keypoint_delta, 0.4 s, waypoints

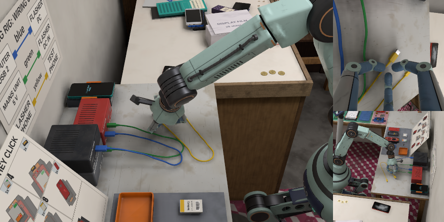R -49 709 742, -19 86 47, 65 -25 72, 17, tips 0 -16 133, 14 8 132, -14 8 133. Camera 1535, -3 67 74, 100 5 0

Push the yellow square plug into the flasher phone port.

R498521514495501495499499503t500500500i500500500m500500500
